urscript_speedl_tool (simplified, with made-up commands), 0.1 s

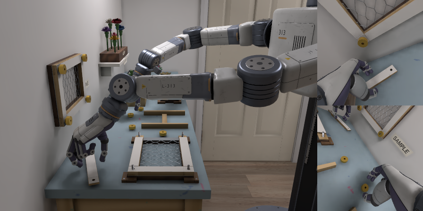R -122 362 1030, 0 100 0, -87 0 -49, 42, tips 15 18 124, 24 75 126, 7 76 126, -10 40 66, -22 39 60. L -187 368 634, 0 100 1, 95 0 31, 44, tips 15 -17 124, 24 -76 125, 7 -76 125, -10 -40 66, -22 -40 59. Base. Camera 399, 0 32 95, 100 0 0

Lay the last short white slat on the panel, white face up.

right: speedl(in_tool([0.000, 0.000, 0.000, 0.00, 0.00, 0.00]), a=5)
right: rq_move(142)
right: set_thumb([0.000, 0.000, 0.000])
right: set_index([0.000, 0.000, 0.000])
right: set_middle([0.000, 0.000, 0.000])
right: set_ring([0.000, 0.000, 0.000])
right: set_little([0.000, 0.000, 0.000])
left: speedl(in_tool([0.000, -0.001, 0.046, 0.00, 0.00, 0.00]), a=5)
left: rq_move(164)
left: set_thumb([0.000, -0.030, 0.000])
left: set_index([0.000, 0.025, 0.000])
left: set_middle([-0.005, 0.025, 0.000])
left: set_ring([0.000, 0.000, 0.000])
left: set_little([0.000, 0.000, 0.000])
set_base([0.000, 0.000, 0.00])
